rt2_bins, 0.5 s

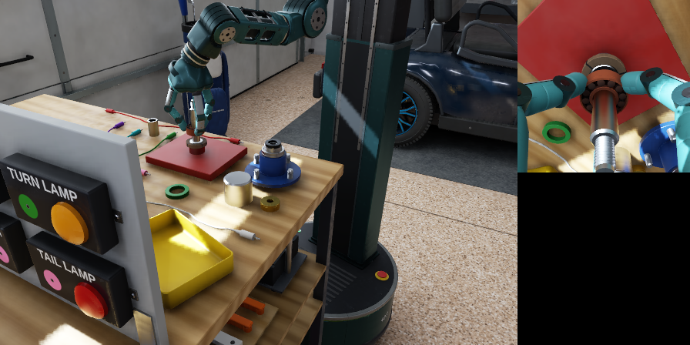R 492 -77 927, 0 0 -100, -61 79 0, 35, tips 0 -25 151, 22 13 151, -23 13 151. Base. Camera 1040 665 1308, -63 -61 -49, -70 72 0

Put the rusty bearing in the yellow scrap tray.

0 128 128 178 128 128 128 221 128 128 128 128 128 128 128 128 128 128 128 128
